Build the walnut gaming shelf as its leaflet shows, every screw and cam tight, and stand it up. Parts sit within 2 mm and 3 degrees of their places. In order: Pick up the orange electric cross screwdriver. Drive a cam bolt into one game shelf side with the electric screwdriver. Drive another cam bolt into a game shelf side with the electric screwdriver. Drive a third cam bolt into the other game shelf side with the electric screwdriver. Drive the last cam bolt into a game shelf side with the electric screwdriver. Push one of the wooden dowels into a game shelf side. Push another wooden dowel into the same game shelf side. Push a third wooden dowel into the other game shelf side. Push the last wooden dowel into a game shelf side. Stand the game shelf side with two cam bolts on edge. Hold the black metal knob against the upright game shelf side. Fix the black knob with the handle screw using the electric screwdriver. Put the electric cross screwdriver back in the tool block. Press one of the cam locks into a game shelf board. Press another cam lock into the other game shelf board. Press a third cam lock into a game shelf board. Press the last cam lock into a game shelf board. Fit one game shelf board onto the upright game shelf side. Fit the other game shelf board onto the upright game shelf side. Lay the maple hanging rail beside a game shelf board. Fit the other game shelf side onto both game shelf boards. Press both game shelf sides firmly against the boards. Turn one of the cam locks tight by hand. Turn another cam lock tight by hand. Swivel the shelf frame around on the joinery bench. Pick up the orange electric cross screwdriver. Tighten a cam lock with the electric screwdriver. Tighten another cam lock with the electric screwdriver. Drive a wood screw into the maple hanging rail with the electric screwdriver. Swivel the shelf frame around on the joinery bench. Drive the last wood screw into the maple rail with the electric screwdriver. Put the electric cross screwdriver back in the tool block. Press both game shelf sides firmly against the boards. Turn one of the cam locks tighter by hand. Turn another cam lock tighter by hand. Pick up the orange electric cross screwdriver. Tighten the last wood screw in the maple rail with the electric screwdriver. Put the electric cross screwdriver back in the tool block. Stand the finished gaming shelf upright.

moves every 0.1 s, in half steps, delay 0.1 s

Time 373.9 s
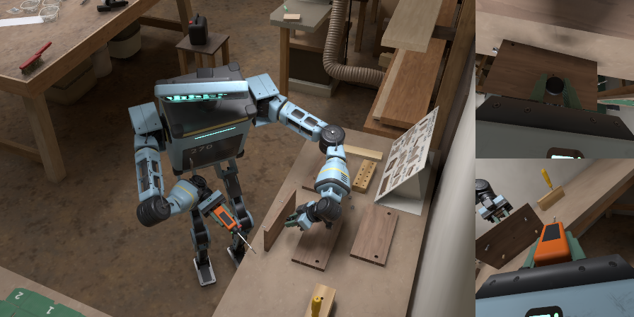C542 R472862560564517425423522440042e408817537 L532857552439570536449500414030e579800607

R524504611462454503500e489568534
R531502590468458502500e494540523
R528500563479468503500e497518512
R517500531489482501500e497506503
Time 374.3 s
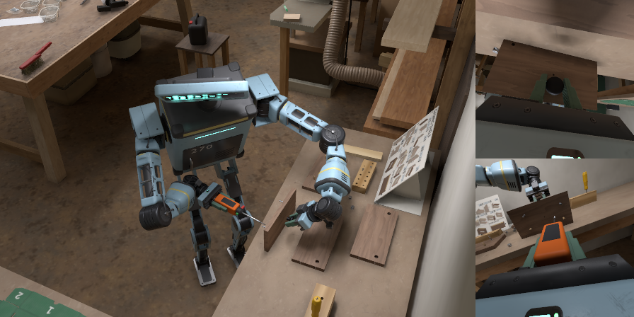C542 R476864582583502445445503417042e406833545 L533857552439570536449500414030e579800607

R508498510496492499500
hold
hold
R500498498
hold
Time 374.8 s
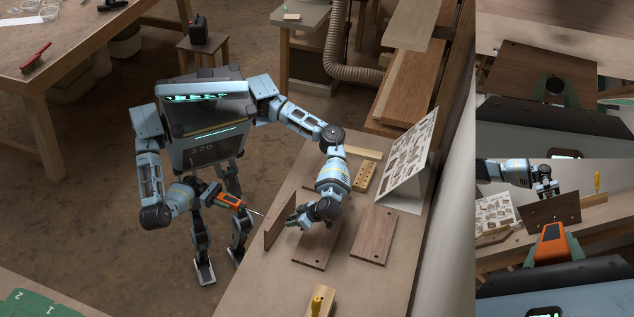C542 R477864584586501450450500414042e406834545 L533857553439570536449500414030e579800607

hold
hold
R502498500
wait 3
R502498499e494504500 L498508501
R507498498e487506501 L495518505
